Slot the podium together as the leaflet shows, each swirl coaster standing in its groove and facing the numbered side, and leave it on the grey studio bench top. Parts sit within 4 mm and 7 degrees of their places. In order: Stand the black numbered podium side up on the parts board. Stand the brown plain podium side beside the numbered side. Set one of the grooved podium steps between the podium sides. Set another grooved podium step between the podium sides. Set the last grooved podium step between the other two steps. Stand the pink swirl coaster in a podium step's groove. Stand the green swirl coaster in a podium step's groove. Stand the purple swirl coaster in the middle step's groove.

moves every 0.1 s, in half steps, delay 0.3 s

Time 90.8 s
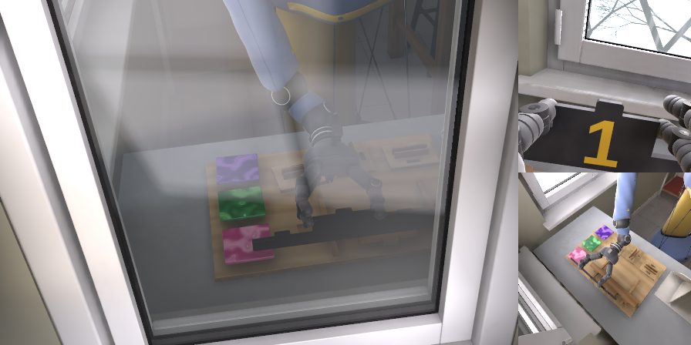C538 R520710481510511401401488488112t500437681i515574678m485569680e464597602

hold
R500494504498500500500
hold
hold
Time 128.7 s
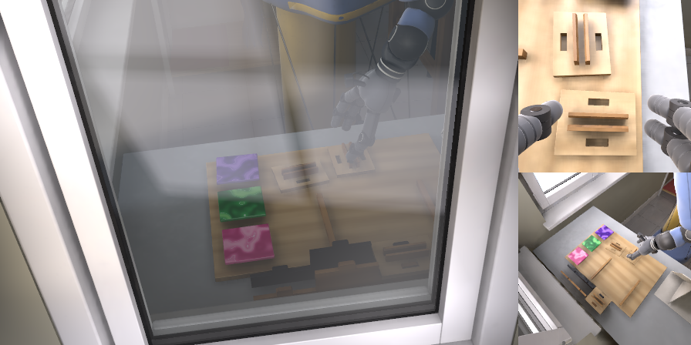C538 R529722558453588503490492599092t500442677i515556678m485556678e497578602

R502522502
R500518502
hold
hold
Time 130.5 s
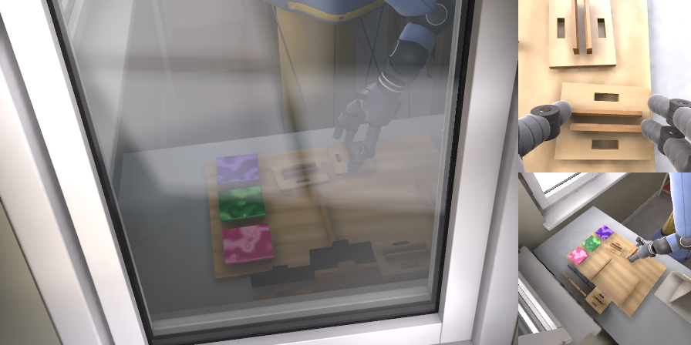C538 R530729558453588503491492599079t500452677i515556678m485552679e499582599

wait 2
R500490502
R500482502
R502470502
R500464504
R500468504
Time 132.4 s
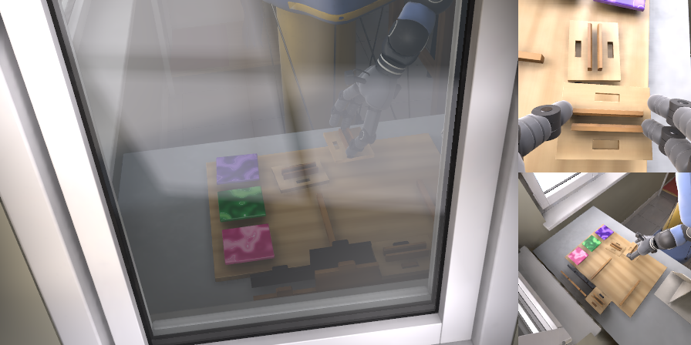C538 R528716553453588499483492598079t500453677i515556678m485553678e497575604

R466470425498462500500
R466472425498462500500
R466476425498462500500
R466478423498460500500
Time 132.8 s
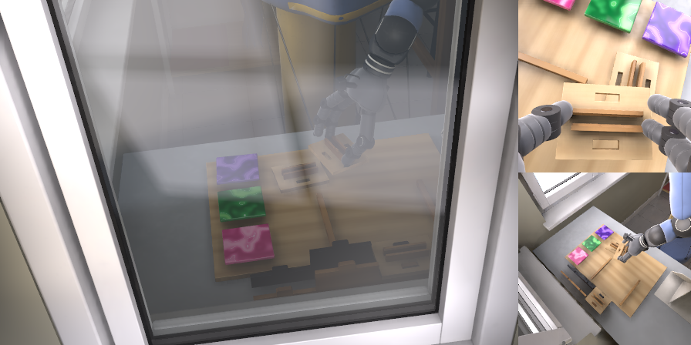C538 R521710536455589487458491590079t500453677i515556678m485553678e493572606

R464478423496460500500
R466480423496462500500
R464484425498462500500
R464488423498462500500
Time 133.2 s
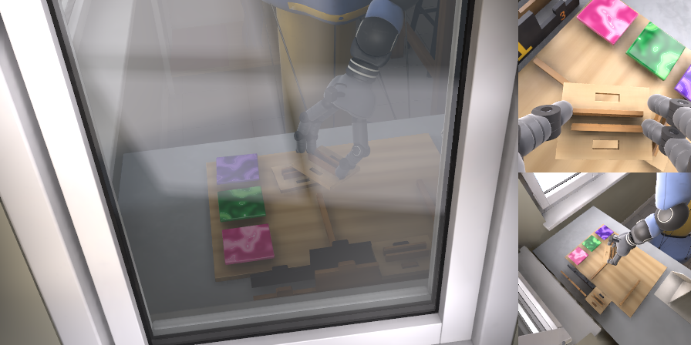C538 R514706519460589476434491574079t500453677i515556678m485553678e487571609

R466488423498462498500
R466492423498460498500e457530494
R464496425498460498500
R462500424498462498500
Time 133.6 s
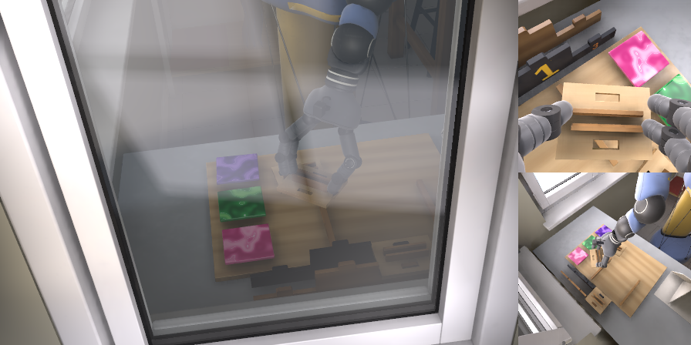C538 R507704502468589466416491553079t500453677i515556678m485553678e481572610

R464502423496462498500
R466506423496462500500
R464512423498462500500
R466520427498462498500
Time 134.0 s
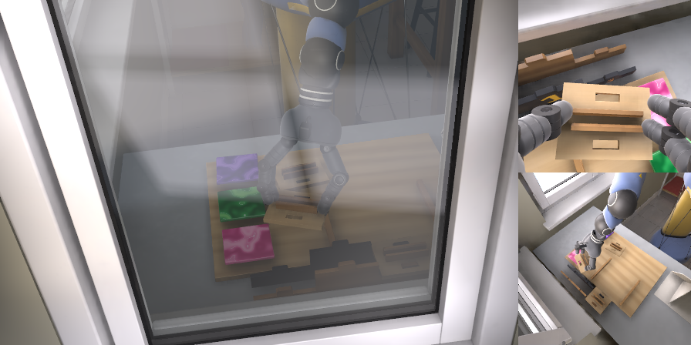C538 R499704484480589459404491528079t500453677i515556678m485553678e473576609

R469530437498466498500
R477538454498476498500
R487542471496486498500
R495538488496492498500
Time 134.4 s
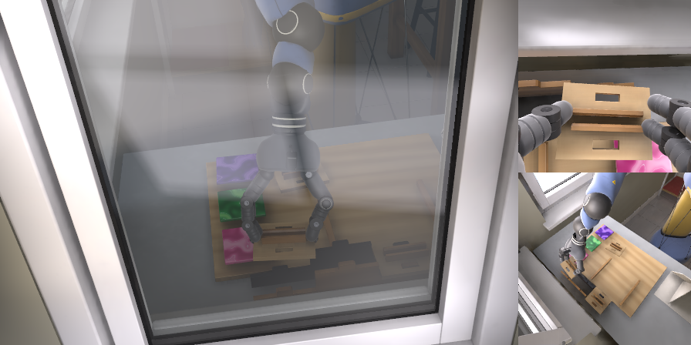C538 R492708468492589455400491501079t500453677i515556678m485553678e471584606

R498528500
R500512504
hold
R500498504
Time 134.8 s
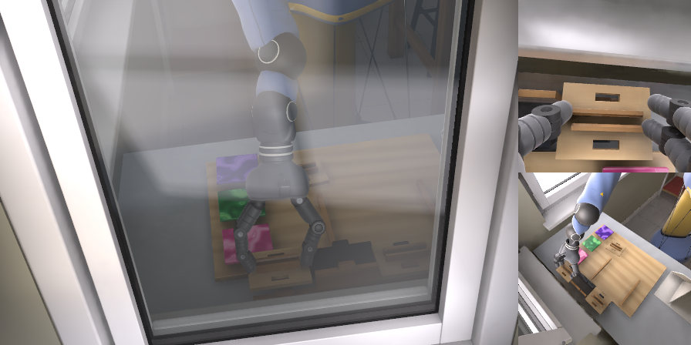C538 R489717462497589454401492491079t500453677i515556678m485553678e471592602

hold
hold
hold
R504498504
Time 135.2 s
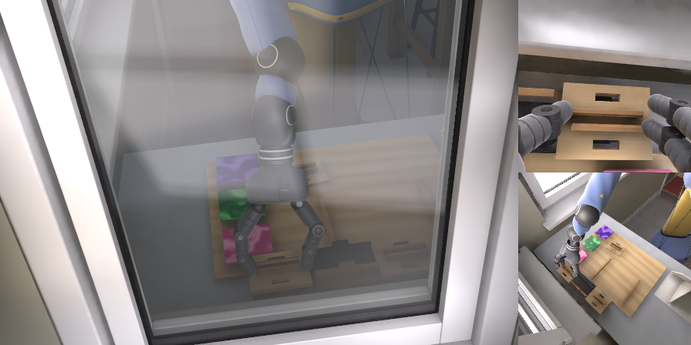C538 R489719462497588453401492491079t500453677i515556678m485553678e470593601

R506502503
R506506503
R506506503
R504504504
R502504504
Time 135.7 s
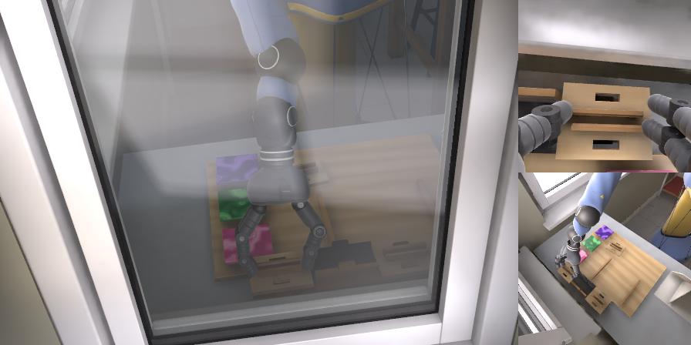C538 R490720462497588453401492491079t500453677i515556678m485553678e471593601

R500504504
R500504504
R500502504
R500500504
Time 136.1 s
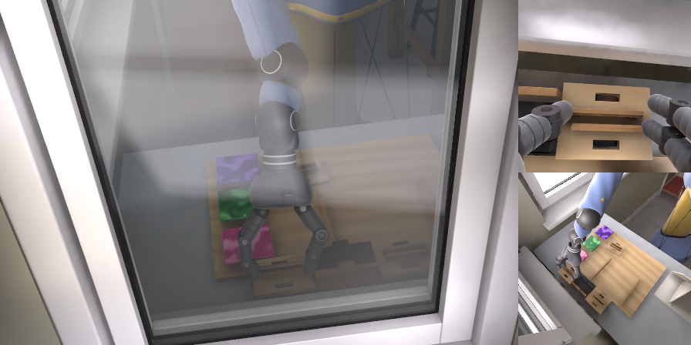C538 R491722462497588453401492491079t500453677i515556678m485553678e471594600

hold
hold
hold
hold
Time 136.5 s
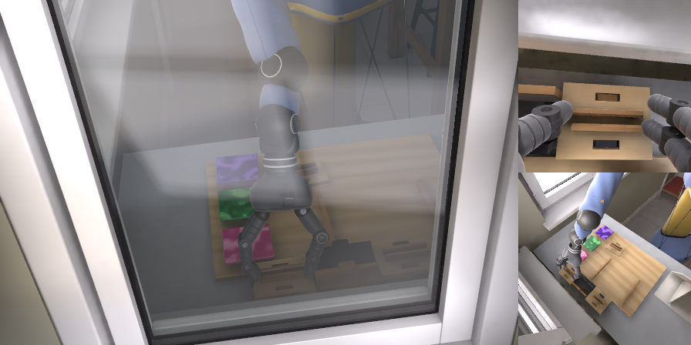C538 R491723462497588453401492491079t500453677i515556678m485553678e471595600

R500498502
R500500502e503520490
R500502504e501522490
R500504504
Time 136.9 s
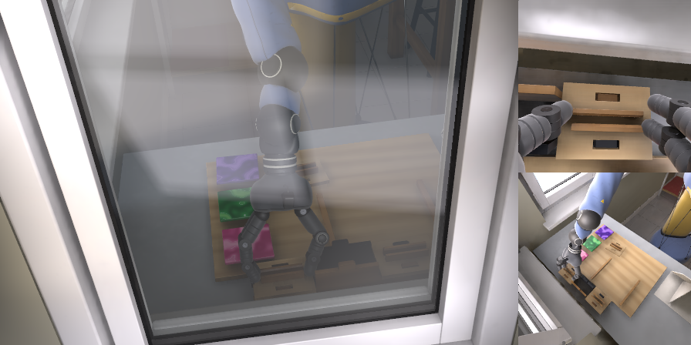C538 R491724462497588453401492491079t500453677i515556678m485553678e471595600

R500502504
R500500502
hold
hold
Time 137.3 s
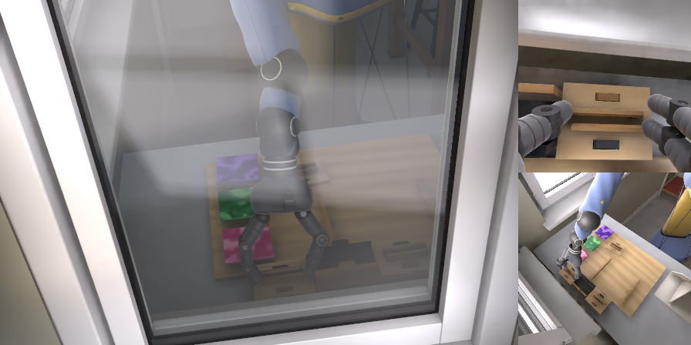C538 R491725462497588453401492491079t500453677i515556678m485553678e471597599

Rt500504500m500494500
Rt500500501m500500501
Rt500498500i500502500m500502500
Rt500497500i500503500m500503500
Rt500495499i500505500m500504500
Rt500491499m500505500
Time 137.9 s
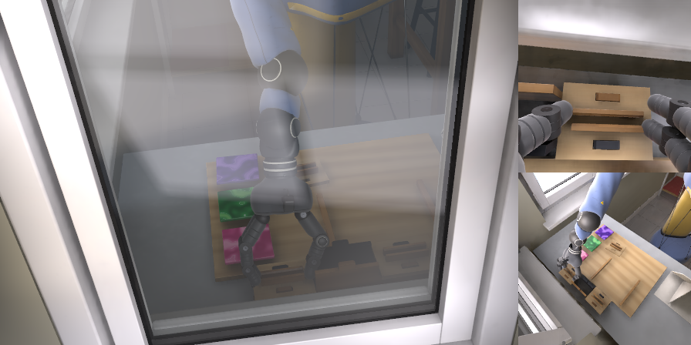C538 R491725462497588453401492491079t500453678i515556678m485554678e471597599

Rt500492499i500501500m500506500
Ri500498500m500506500
Ri500496500m500505500
Ri500496500m500498500
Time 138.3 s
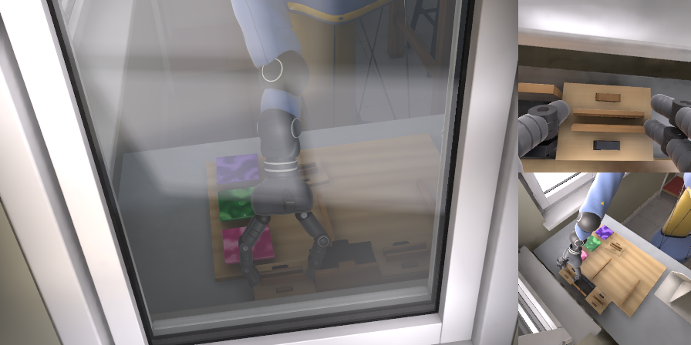C538 R491726462497588453401492491088t500448677i515560678m485556678e471597599

Rm500495500
hold
hold
R500484504t500501500i500498500m500499500
